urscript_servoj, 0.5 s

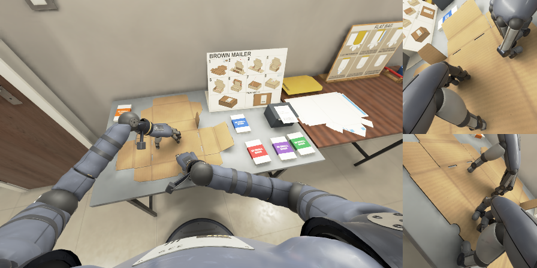R joints 24 20 -70 114 -1 -75 50, 391 36 -2, 6 3 -100, 90 44 7, 27, tips 17 17 107, 16 75 107, 6 43 74, -10 40 66, -21 39 59. L joints 33 29 -40 88 66 -69 -44, 523 112 16, 2 1 -100, -27 96 0, 86, tips 14 0 126, 20 -98 126, 3 -104 124, -12 -100 122, -27 -98 105. Torso joints 726. Base. Head -6 54. Camera 119 -8 628, 59 -6 -81, -11 -99 0
servoj([0.4131, 0.3510, -1.2141, 1.9828, -0.0146, -1.3008, 0.8672]) # right
rq_move(183) # right
set_thumb([0.017, 0.017, 0.107]) # right
set_index([0.016, 0.075, 0.107]) # right
set_middle([0.006, 0.043, 0.074]) # right
set_ring([-0.010, 0.040, 0.066]) # right
set_little([-0.021, 0.039, 0.059]) # right
servoj([0.5695, 0.5030, -0.6935, 1.5351, 1.1461, -1.2112, -0.7741]) # left
rq_move(26) # left
set_thumb([0.014, 0.000, 0.126]) # left
set_index([0.020, -0.098, 0.126]) # left
set_middle([0.003, -0.104, 0.124]) # left
set_ring([-0.012, -0.100, 0.122]) # left
set_little([-0.027, -0.098, 0.105]) # left
set_torso([0.726])
set_base([0.000, 0.000, 0.0000])
set_head([-0.1062, 0.9413])

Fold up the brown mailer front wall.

servoj([0.4018, 0.3635, -1.2134, 1.9792, -0.0661, -1.2463, 0.8831]) # right
rq_move(189) # right
set_thumb([0.015, 0.020, 0.105]) # right
set_index([0.016, 0.076, 0.108]) # right
set_middle([0.006, 0.044, 0.075]) # right
servoj([0.5712, 0.4911, -0.7152, 1.4962, 1.1328, -1.2215, -0.7854]) # left
rq_move(65) # left
set_thumb([0.015, -0.009, 0.127]) # left
set_index([0.021, -0.092, 0.127]) # left
set_middle([0.004, -0.098, 0.126]) # left
set_ring([-0.013, -0.100, 0.122]) # left
set_little([-0.028, -0.100, 0.105]) # left
set_torso([0.725])
set_base([0.000, 0.000, -0.0001])
set_head([-0.1035, 0.9405])
